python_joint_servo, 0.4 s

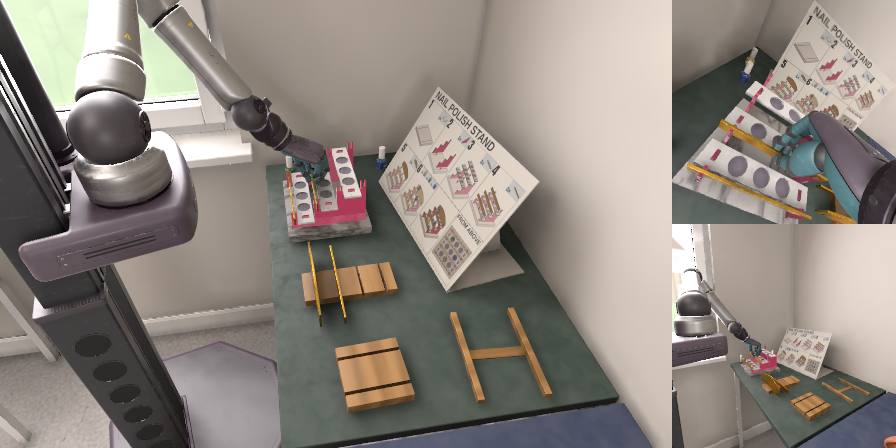R joints -75 61 -42 124 5 -14 67, 438 169 868, 6 2 -100, 96 -26 6, 1, tips 15 39 125, 24 54 126, 6 55 125, -10 41 61, -21 40 55. Torso joints 768. Base. Camera 157 -725 1544, 27 70 -67, 93 -38 -3
arm.servo_j([-1.301, 1.069, -0.733, 2.164, 0.091, -0.251, 1.171])
arm.gripper.move(0.001)
arm.move_thumb(0.015, 0.039, 0.125)
arm.move_index(0.024, 0.054, 0.126)
arm.move_middle(0.006, 0.055, 0.125)
arm.move_ring(-0.010, 0.041, 0.061)
arm.move_little(-0.021, 0.040, 0.055)
torso.move(0.768)
base.move(0.000, 0.000, 0.000)

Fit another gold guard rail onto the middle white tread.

arm.servo_j([-1.295, 1.084, -0.726, 2.157, 0.097, -0.259, 1.174])
arm.gripper.move(0.000)
arm.move_thumb(0.014, 0.038, 0.125)
arm.move_index(0.024, 0.053, 0.126)
arm.move_middle(0.006, 0.055, 0.126)
arm.move_ring(-0.010, 0.042, 0.060)
